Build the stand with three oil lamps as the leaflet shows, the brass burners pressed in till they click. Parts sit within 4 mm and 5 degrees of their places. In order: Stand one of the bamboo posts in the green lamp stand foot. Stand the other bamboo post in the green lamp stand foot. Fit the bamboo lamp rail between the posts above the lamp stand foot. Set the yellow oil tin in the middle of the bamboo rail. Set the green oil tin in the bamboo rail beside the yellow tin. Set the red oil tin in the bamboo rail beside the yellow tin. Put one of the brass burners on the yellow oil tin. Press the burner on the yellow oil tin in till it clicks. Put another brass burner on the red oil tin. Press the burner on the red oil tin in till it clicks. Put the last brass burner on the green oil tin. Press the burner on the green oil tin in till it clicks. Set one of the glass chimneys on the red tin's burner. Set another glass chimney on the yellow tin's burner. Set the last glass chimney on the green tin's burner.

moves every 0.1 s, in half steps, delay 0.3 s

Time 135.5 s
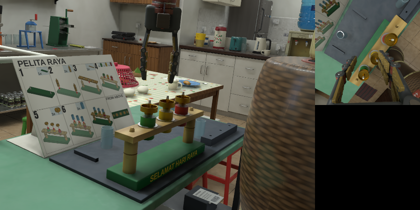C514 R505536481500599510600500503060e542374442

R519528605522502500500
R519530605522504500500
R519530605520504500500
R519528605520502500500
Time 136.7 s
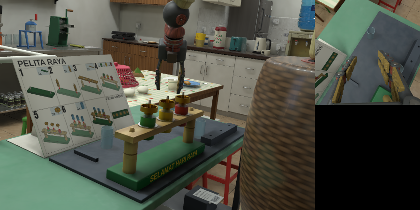C514 R517556548502588548600499497060e546407469

R513538579512502501500
R511540557508500501500
R505534534
R503528516
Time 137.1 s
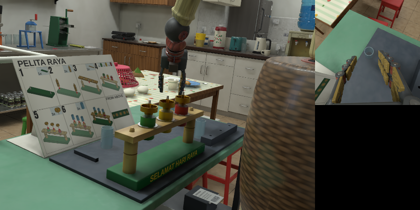C514 R520564569503581558600499495060e548422477

R500520504
R498510498
R500504496
hold
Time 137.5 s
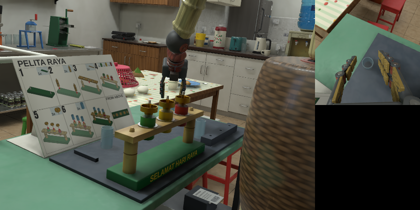C514 R522571577503580560600500495060e549430481

hold
hold
hold
hold
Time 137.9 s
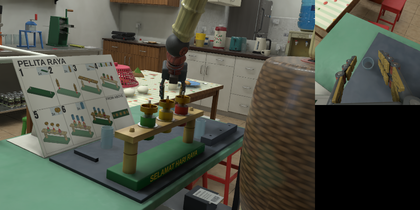C514 R522573577503580560600500495060e549431481

R497496492
hold
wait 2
R502516496
R503538494502502500500
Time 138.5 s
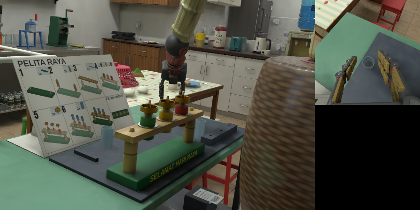C514 R521573576503580560600500495060e548431480

R503554494
R500550496e487554515
R502538496
R502522496
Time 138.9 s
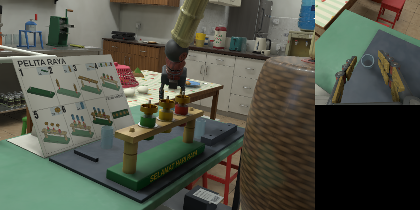C514 R521580576504580560600500494060e548438481

R502508496
hold
hold
hold
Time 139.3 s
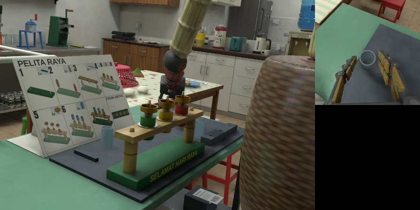C514 R522587576503580560600500494060e547443482

R502496498500500500474
hold
hold
hold
hold
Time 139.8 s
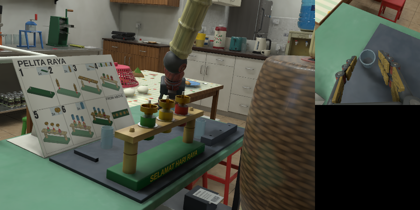C514 R522587576503580560600500494060e547443483

R500496496
hold
hold
R502494496
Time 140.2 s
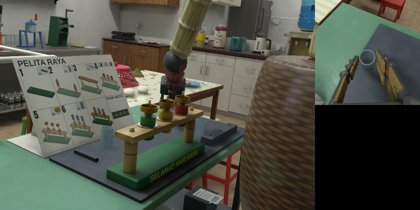C514 R522587576503580560600500494039e547443483

R502484496500500500496
R501468494
R501450484
R501440468
